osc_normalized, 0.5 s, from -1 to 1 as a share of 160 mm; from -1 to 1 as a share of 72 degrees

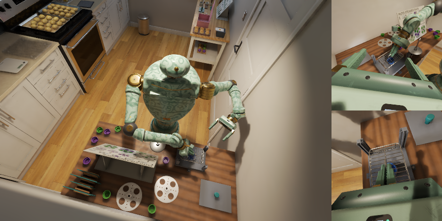R 407 202 100, 9 69 -72, 99 -13 0, 4. L 312 336 259, 66 -66 -34, -75 -61 -27, 110. Base. Camera 786 -34 1164, -56 2 -83, -8 99 7

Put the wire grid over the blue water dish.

[-0.006, 0.001, -0.054, 0.000, 0.000, 0.000, 1.00, 0.000, 0.000, 0.000, 0.000, 0.000, 0.000, -1.00, 0.000, 0.000, 0.000]
